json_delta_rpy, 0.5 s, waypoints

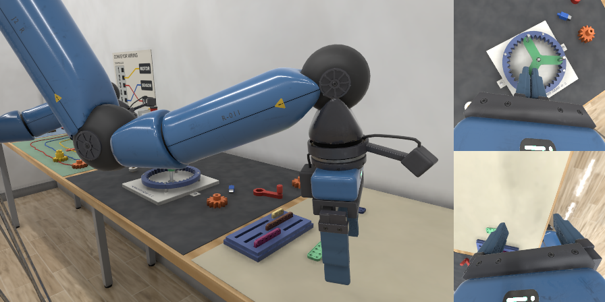R 280 -677 114, 10 -6 -99, -97 -23 -8, 94. L 495 -32 95, 38 -41 -83, -74 -68 0, 7. Base. Camera -119 -811 360, 75 61 -26, 63 -78 -4

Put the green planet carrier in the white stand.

{"left": {"position": {"x": -0.5, "y": 0.1, "z": -33.3}, "grip": 0.00}, "base": {"forward": 0.0, "left": 0.1, "turn_left": 0.0}}
